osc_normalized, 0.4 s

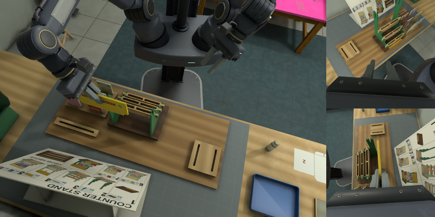R 571 -273 285, 13 50 -86, 96 -26 -1, 5. L 410 70 274, 30 -47 -83, -84 -54 0, 31. Base. Camera 914 -93 874, -48 2 -88, -4 100 5

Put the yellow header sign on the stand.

[-0.083, 0.435, 0.094, 0.000, 0.000, 0.000, 1.00, 0.000, 0.002, 0.000, 0.000, 0.000, 0.000, 0.43, 0.000, 0.000, 0.000]
